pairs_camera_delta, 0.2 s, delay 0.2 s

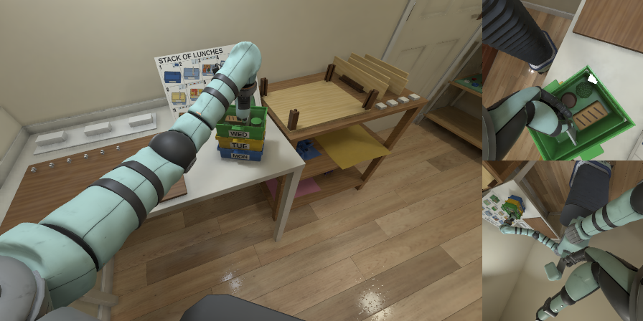R 454 44 -140, -71 -70 10, -56 64 53, 81, tips 13 -10 103, 18 89 104, 3 90 105. L 1 -158 666, 0 -6 100, -6 -100 -6, 0, tips 12 -31 104, 19 -45 105, 5 -41 102. Base. Head 16 42. Camera 571, -4 -67 -75

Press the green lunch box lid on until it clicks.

R: position x=+0 y=-3 z=+3 rotation rx=-0.1 ry=+0.0 rz=+0.0 | L: position x=-1 y=-18 z=-14 rotation rx=+0.0 ry=-0.2 rz=+0.1 grip=+7 index index_x=+1 index_y=-4 index_z=+1 middle middle_x=+1 middle_y=-12 middle_z=+6 | base forward=+0 left=+0 turn_left=+0.0
